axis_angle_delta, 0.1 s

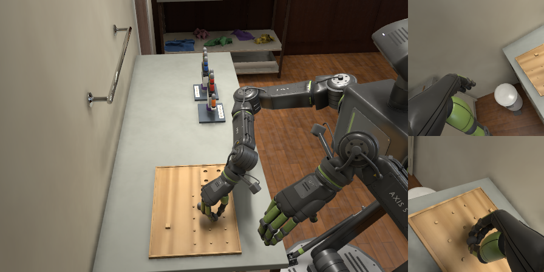R 521 -80 40, -1 -1 -100, 99 13 -1, 6, tips 14 35 124, 25 59 126, 5 52 124, -10 42 56, -22 42 51. L 457 224 335, 0 0 -100, -100 0 0, 96, tips 15 12 123, 21 -106 124, 4 -106 125, -13 -107 122, -28 -104 102. Base. Camera 758 646 949, -21 -76 -61, -96 28 -1

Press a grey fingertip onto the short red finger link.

right position: -0.7 -2.3 3.2; rotation: -0.26 -0.20 -0.94 0.8; gripper: 0.0; thumb: 0.4 1.9 -0.7; index: -0.4 -1.5 -0.6; middle: 0.1 -0.3 -0.1; ring: 0.0 0.0 0.0; little: 0.0 0.0 0.0
left position: 0.0 0.0 0.0
base: 0.0 0.0 0.0
